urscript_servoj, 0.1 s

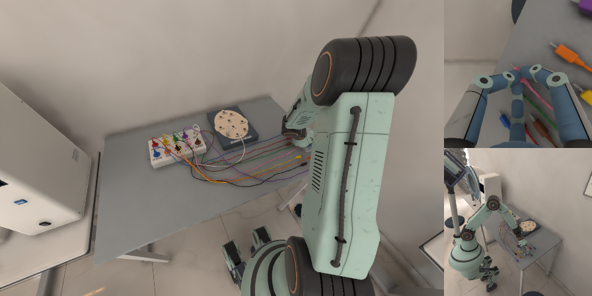R joints 31 29 116 -86 33 -40, 340 -406 35, -3 -70 -71, 3 71 -70, 4, tips 0 -4 145, 12 5 146, -11 5 147. Torso joints 208. Base. Head -22 52. Camera 46 182 629, 57 -23 -79, -37 -93 0
servoj([0.5435, 0.4998, 2.0225, -1.4933, 0.5844, -0.6979])
rq_move(248)
set_thumb([0.000, -0.004, 0.145])
set_index([0.012, 0.005, 0.146])
set_middle([-0.011, 0.005, 0.147])
set_torso([0.208])
set_base([0.000, 0.000, 0.0000])
set_head([-0.3823, 0.9084])

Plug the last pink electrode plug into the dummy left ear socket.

servoj([0.5421, 0.4638, 2.0278, -1.4462, 0.5889, -0.7528])
rq_move(255)
set_thumb([0.000, 0.003, 0.141])
set_index([-0.003, -0.002, 0.138])
set_middle([0.004, -0.002, 0.139])
set_base([0.000, 0.000, -0.0001])
